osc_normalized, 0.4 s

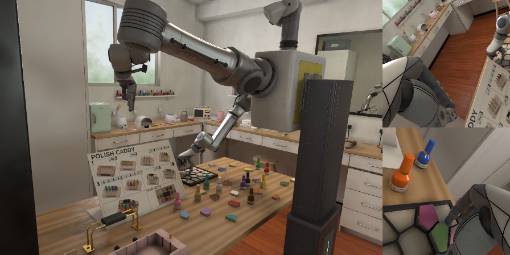R 634 -24 29, 2 2 -100, 73 69 3, 36, tips 13 14 133, 16 84 135, 7 48 68, -11 46 60. L 525 398 450, 2 -2 -100, -75 66 -3, 0, tips 17 -41 134, 20 -53 135, 7 -47 74, -11 -44 65. Base. Camera -398 973 579, 69 -70 -19, -71 -71 3

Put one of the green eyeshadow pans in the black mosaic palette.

[-0.045, 0.017, 0.263, -0.002, 0.009, 0.092, 0.39, 0.008, 0.038, 0.001, 0.006, -0.024, 0.000, 0.000, -0.006, 0.075, 0.000, -0.014, 0.065, 0.002, -0.002, 0.000, 0.000, 0.000, 0.000, 1.00, 0.000, 0.000, 0.000, 0.000, 0.000, 0.000, 0.000, 0.000, 0.000, 0.000, 0.000, 0.000, 0.000, 0.000, 0.000]
